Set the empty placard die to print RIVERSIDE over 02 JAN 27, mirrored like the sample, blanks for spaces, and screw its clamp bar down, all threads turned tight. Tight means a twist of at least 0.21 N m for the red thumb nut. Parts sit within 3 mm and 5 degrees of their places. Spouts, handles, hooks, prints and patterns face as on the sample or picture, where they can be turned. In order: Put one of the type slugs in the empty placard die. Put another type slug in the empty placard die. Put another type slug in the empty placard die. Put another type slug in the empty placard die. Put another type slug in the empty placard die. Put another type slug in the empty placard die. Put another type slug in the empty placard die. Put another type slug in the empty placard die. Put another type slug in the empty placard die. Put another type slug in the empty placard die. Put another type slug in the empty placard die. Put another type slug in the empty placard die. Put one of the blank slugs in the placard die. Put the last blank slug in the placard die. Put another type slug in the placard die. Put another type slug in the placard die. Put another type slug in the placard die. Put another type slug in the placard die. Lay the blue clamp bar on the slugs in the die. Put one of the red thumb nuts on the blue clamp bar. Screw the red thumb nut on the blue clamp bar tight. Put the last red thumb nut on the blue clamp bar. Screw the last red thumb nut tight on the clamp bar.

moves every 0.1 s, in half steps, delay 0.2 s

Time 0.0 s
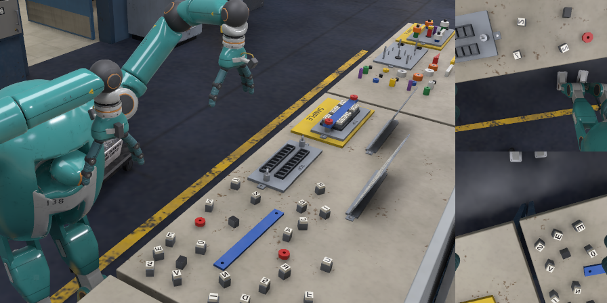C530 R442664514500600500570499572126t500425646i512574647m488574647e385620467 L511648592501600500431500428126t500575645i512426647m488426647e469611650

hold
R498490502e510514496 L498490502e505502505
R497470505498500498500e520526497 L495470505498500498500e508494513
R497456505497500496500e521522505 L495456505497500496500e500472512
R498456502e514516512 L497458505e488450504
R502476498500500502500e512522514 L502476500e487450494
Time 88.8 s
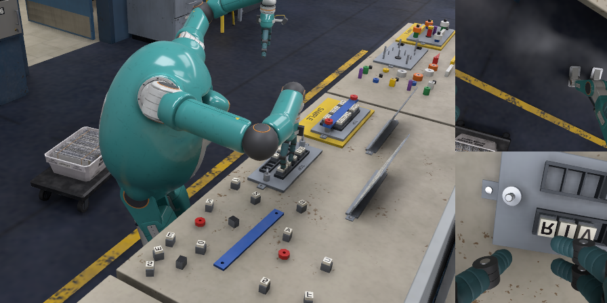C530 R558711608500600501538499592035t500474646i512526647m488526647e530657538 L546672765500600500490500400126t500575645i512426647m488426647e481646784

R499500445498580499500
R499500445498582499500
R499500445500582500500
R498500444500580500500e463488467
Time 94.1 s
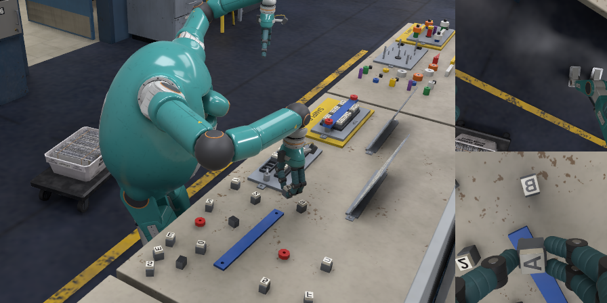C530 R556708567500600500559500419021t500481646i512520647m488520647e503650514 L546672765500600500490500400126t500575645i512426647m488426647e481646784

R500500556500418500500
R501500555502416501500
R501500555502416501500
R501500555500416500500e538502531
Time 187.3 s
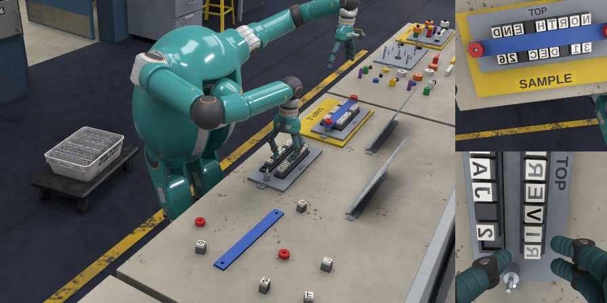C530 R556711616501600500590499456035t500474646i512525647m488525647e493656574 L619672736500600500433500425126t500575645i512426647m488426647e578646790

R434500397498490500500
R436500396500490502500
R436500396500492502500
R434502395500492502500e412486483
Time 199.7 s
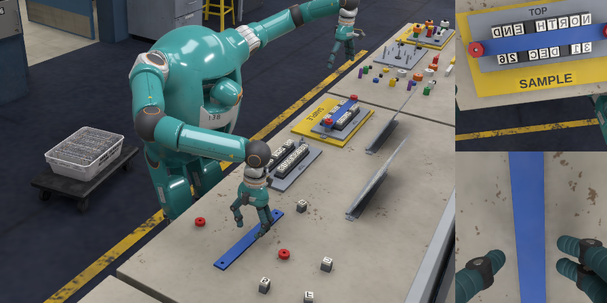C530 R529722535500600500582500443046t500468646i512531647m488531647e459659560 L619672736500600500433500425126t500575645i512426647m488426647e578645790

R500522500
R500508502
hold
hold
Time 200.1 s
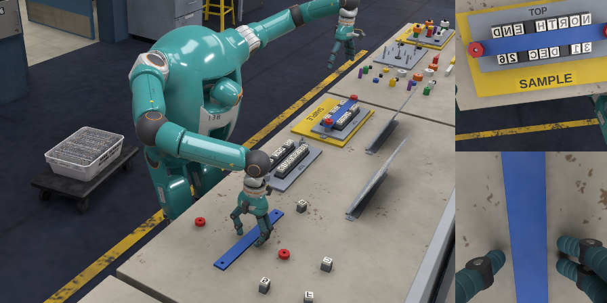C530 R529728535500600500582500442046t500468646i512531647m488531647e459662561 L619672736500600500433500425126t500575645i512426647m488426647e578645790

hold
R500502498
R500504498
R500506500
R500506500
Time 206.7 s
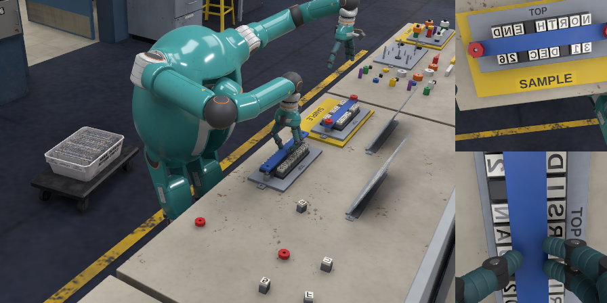C530 R560714636502600501586498448017t500484643i512518645m488518645e504660584 L619672736500600500433500425126t500575645i512426647m488426647e578645790

hold
hold
hold
R500502500
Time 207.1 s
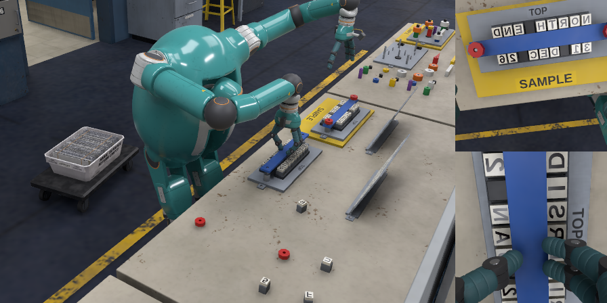C530 R561715636502600501586498448017t500484643i512518645m488518645e504660584 L619672736500600500433500425126t500575645i512426647m488426647e578645790

R500506498
R500508500
R500506500
R500508500
R500508500
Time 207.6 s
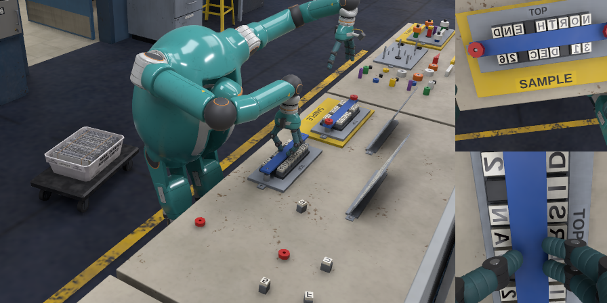C530 R561716636503600501586498448017t500484643i512518645m488518645e504661584 L619672736500600500433500425126t500575645i512426647m488426647e578645790

R500508500
R500498500
hold
hold
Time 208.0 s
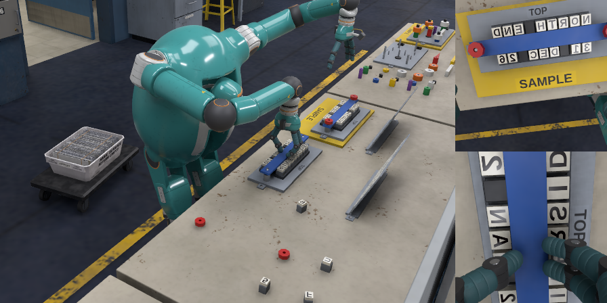C530 R561717636503600501586498448017t500484643i512518645m488518645e504662584 L619672736500600500433500425126t500575645i512426647m488426647e578645790

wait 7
R500500498
hold
hold
R500500500
hold
R498502500
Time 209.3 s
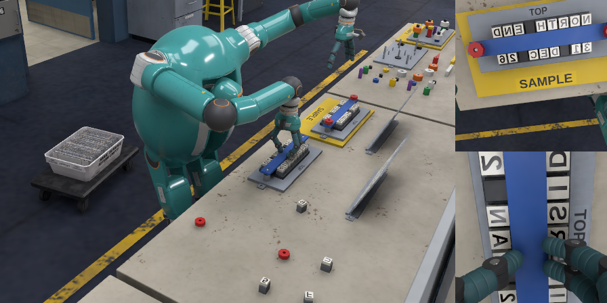C530 R561717636502600501586498448017t500484643i512518645m488518645e504662584 L619672736500600500433500425126t500575645i512426647m488426647e578645791

hold
R498504500
R500508500
R500510500
R500498500
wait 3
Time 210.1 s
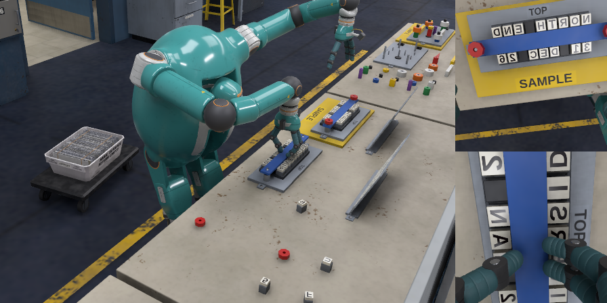C530 R560717636502600501586498448017t500484643i512518645m488518645e504662584 L619672736500600500433500425126t500575645i512426647m488426647e578645790

hold
hold
hold
hold
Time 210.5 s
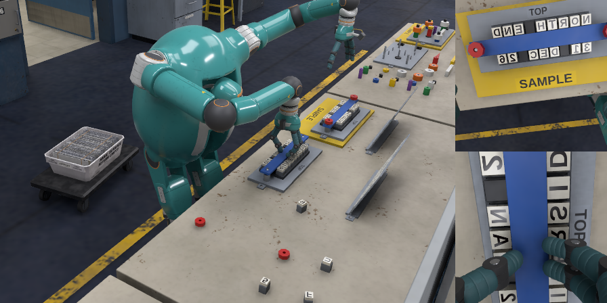C530 R561717636503600501586498448017t500484643i512518645m488518645e504662584 L619672736500600500433500425126t500575645i512426647m488426647e578645790

R500498500
hold
R500500498
hold
R502502498
R502500500
R500502502
hold
R498502502
R498504500
R500506500
R500504500
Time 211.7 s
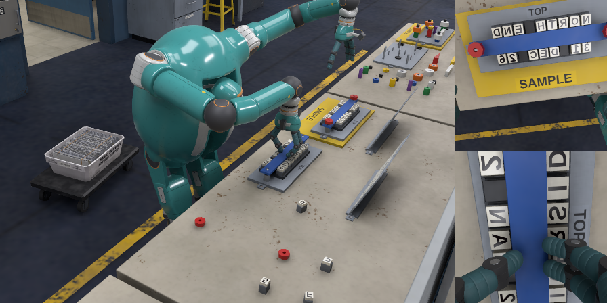C530 R561717636503600501586498448017t500484643i512518645m488518645e504662584 L619672736500600500433500425126t500575645i512426647m488426647e578645790

R500506500
R500506500
hold
hold
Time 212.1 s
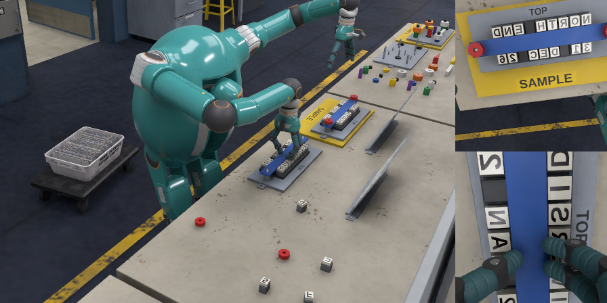C530 R561719636503600501586498448017t500484643i512518645m488518645e504663584 L619672736500600500433500425126t500575645i512426647m488426647e578645790

R500500500
hold
hold
hold
R500498500
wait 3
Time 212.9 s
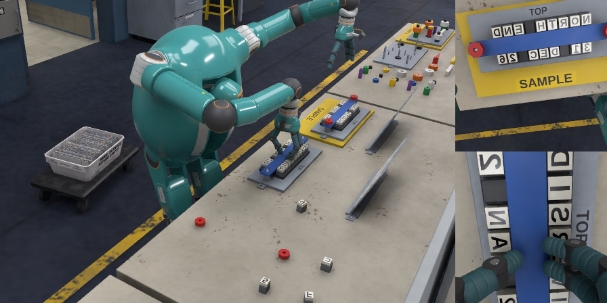C530 R561719636503600501586498448017t500484643i512518645m488518645e504663584 L619672736500600500433500425126t500575645i512426647m488426647e578645790

R500500500i500485494m500485494
R500502500t500515493i500489496m500488496
R500504500t500502498i500499499m500498499
Rt500490501i500508501m500508501
R500504500500500500500t500487502i500511501m500511501
Rt500485503i500512502m500512502
Rt500484503i500512502m500512502
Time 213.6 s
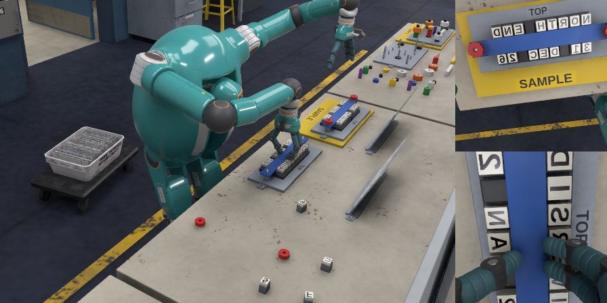C530 R561719636503600501586498448019t500483643i512518645m488518645e504663584 L619672736500600500433500425126t500575645i512426647m488426647e578645790

Rt500484503i500509501m500509502
Rt500483504i500507501m500507502
Rt500482504i500504501
Rt500481504i500498500
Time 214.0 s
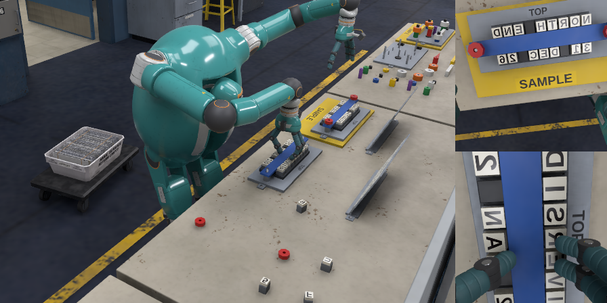C530 R561718635503600501585497448035t500478643i512531647m488529646e504662584 L619672736500600500433500425126t500575645i512426647m488426647e578645790

R492494503t500480504i500496500
R490474501t500484503i500498499m500501500
R479464481500498500500t500499500i500499499m500498499
R462466451t500517497i500495499m500492498
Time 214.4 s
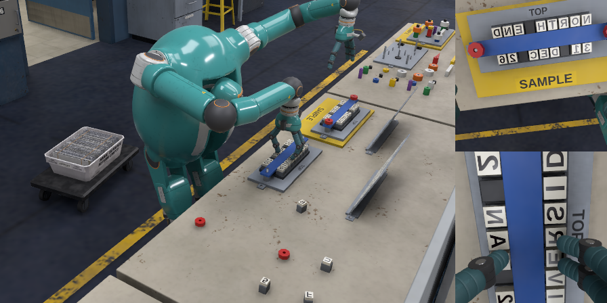C530 R561717636502600501586498448050t500465647i512530647m488533648e504662584 L619672736500600500433500425126t500575645i512426647m488426647e578645790

R442482426500488500500t500505499i500497501m500495500
R429492407500474502500t500504499i500497500m500497500
R422498398500462502500t500499500i500499500
R420500399500454502500
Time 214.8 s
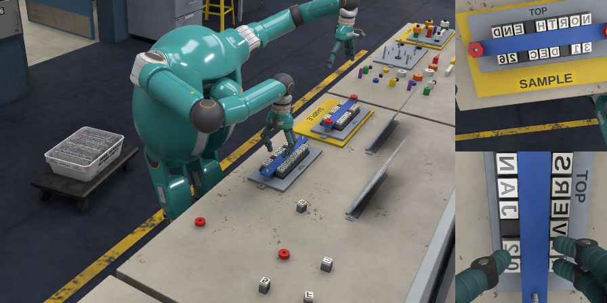C530 R551711624503600501589497454038t500472645i512527647m488527646e495659576 L619672736500600500433500425126t500575645i512426647m488426647e578645791

R420500399498448502500
R420500399498446502500e387482462
R420500399498448502500e385478473
R422500398498448502500e388480482
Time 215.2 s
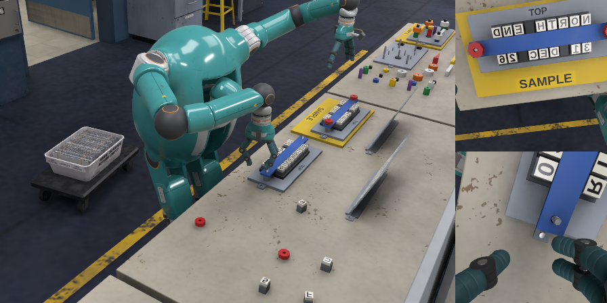C530 R534711601502600501599498488038t500472645i512527646m488527647e472658563 L619672736500600500433500425126t500575645i512426647m488426647e578645790

R420500399498446502500
R420502399500446502500
R422500398500446502500
R420502399498446502500
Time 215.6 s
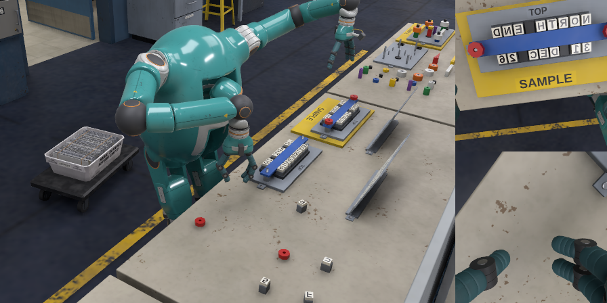C530 R517711579501600501596499527038t500472645i512527646m488527647e447654559 L619672736500600500433500425126t500575645i512426647m488426647e578645790

R423508402498454500500
R427518408498466500500
R447530431498478500500
R470538462498488502500
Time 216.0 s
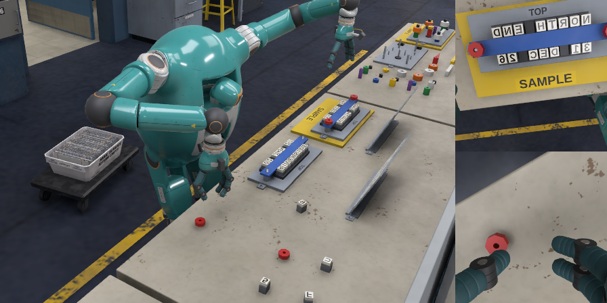C530 R500712558501600501581499558038t500472645i512527646m488527647e426650561 L619672736500600500433500425126t500575645i512426647m488426647e578645791

R487530484
R497514494500500500500
R500502500
hold
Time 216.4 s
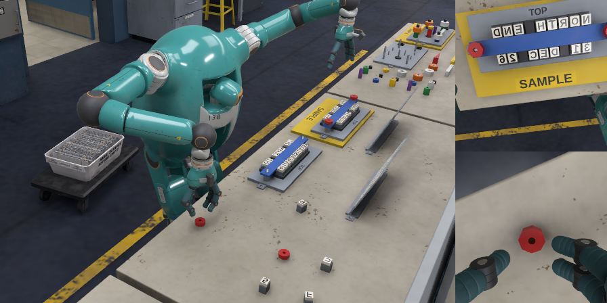C530 R494718550500600500576500564038t500472645i512527646m488527647e421650563 L619672736500600500433500425126t500575645i512426647m488426647e578645790

hold
R500510502500488500500
R500522502500472500500
R500530502500462500500e504506497
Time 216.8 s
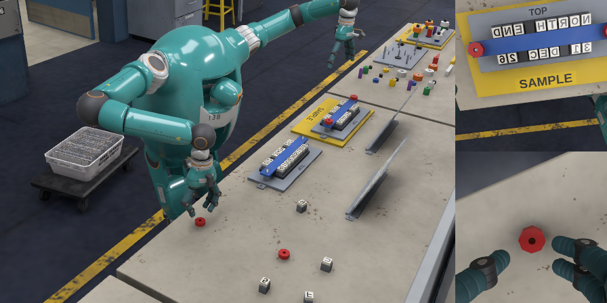C530 R494719550501600500576500565038t500472645i512527646m488527647e420650563 L619672736500600500433500425126t500575645i512426647m488426647e578645790

R500532500500462500500e504506497
R500532500500474500500
R500530500500488500500t500501500i500499500m500498500
R498522500t500504500i500496500m500495500
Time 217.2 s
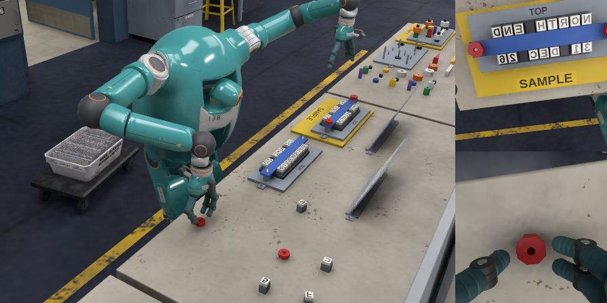C530 R494725550500600500557500582038t500472645i512527646m488527647e421652563 L619672736500600500433500425126t500575645i512426647m488426647e578646790

R500510500
Rt500504500i500496500m500495500
Rt500504500i500496500m500495500
Rt500504500i500496500m500495500
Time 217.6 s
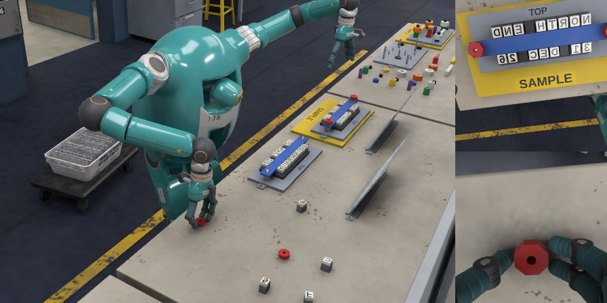C530 R494729550500600500554500584030t500476645i512523646m488523647e422654562 L619672736500600500433500425126t500575645i512426647m488426647e578646790

Rt500504500i500496500m500495500
Rt500499500i500496500m500500499
Rt500502499i500499499m500498499
Rt500507498i500496499m500494498
Rt500511497i500495498m500492498
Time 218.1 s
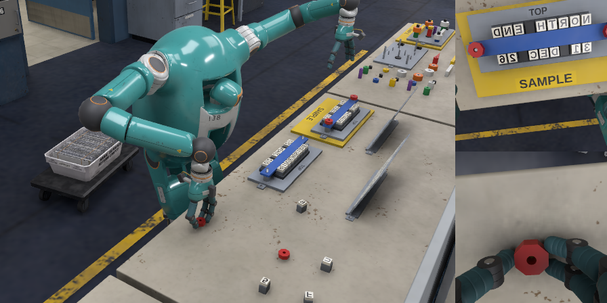C530 R494729550500600500555500584025t500478646i512520647m488519647e422654562 L619672736500600500433500425126t500575645i512426647m488426647e578646790

Ri500494498
hold
hold
hold
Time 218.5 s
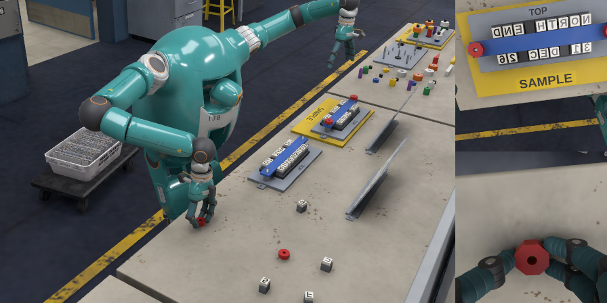C530 R494729550500600500555500584023t500479645i512519646m488519646e422654562 L619672736500600500433500425126t500575645i512426647m488426647e578646790

R500496500
R500480500
R502458502
R510438511500494500500
R520426523500484500500
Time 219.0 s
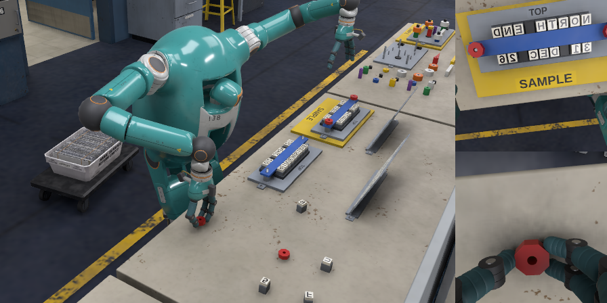C530 R494727550500600500555500584022t500479645i512519646m488519646e421653562 L619672736500600500433500425126t500575645i512426647m488426647e578646790

R537438545500462500500
R552458565500438500500
R559478572500420500500
R561490572500412500500e563512488
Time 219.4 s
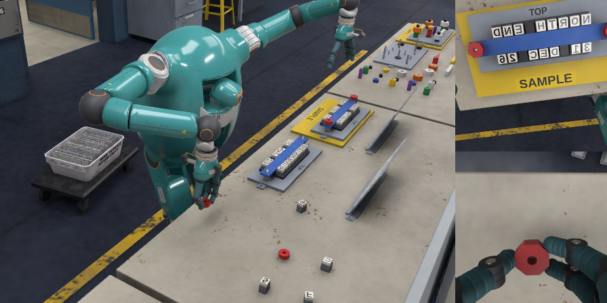C530 R498713556501600500542500591022t500479645i512519646m488519646e423649562 L619672736500600500433500425126t500575645i512426647m488426647e578646790

R559500572502412502500e569512490
R560500574502410500500
R558504574502410500500
R559498572500410498500
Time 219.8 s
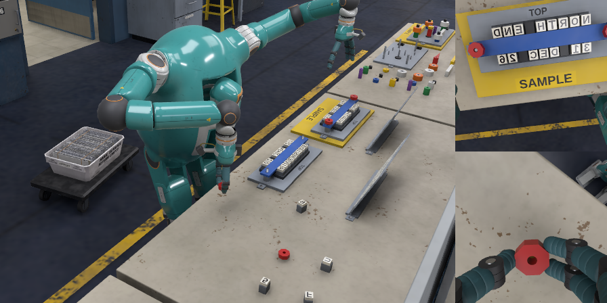C530 R511710571500600500480500598022t500479645i512519646m488519646e437652560 L619671736501600500433500425126t500575645i512426647m488426647e578645791

R558500574500410500500
R560500574500410500500
R559500572500412500500
R560500574502414500500
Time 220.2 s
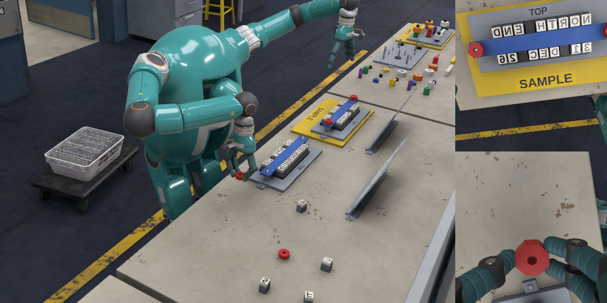C530 R524710588500600500423500563022t500479645i512519646m488519646e454656559 L619672736500600500433500425126t500575645i512426647m488426647e578646790

R562502578502422500500t500510497i500493498m500491498
R560506576500438498500t500511496i500492497m500490497e586502534
R548510562500462498500t500508497i500494498m500492498
R532512540500484498500
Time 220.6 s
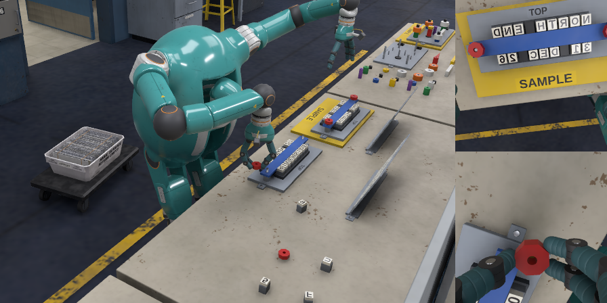C530 R537711604500600500400500505022t500480645i512519646m488519647e473659564 L619672736500600500433500425126t500575645i512426647m488426647e578646790

R515510518502496500500
hold
hold
hold
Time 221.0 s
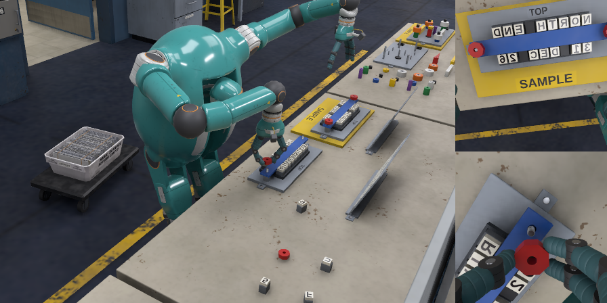C530 R544713613500600500401500487022t500479645i512519646m488518647e484660569 L619672736500600500433500425126t500575645i512426647m488426647e578645790

hold
R501500496
R501502492
R500502488
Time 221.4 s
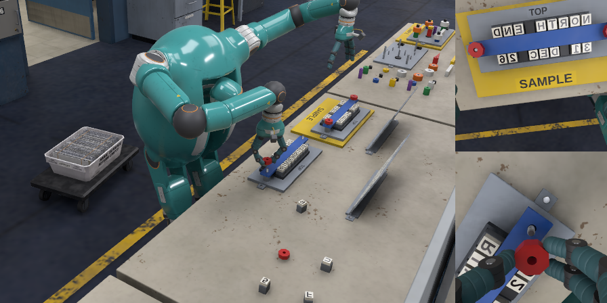C530 R544713613501600501401501487022t500479645i512519646m488518647e484660569 L619672736500600500433500425126t500575645i512426647m488426647e578645790

R500502488
R502500490
R502500490
R500502490
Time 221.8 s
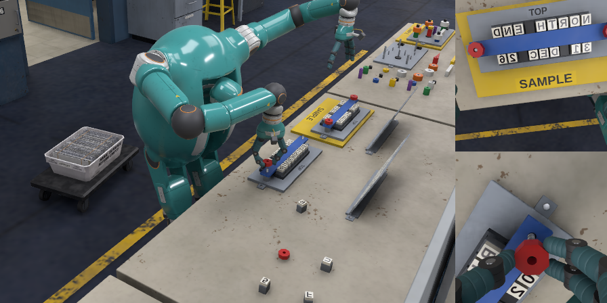C530 R544713611501600501401501487022t500479645i512519646m488518647e483660568 L619672736500600500433500425126t500575645i512426647m488426647e578645790

R499506492
R499506496498500500500
hold
R502504500
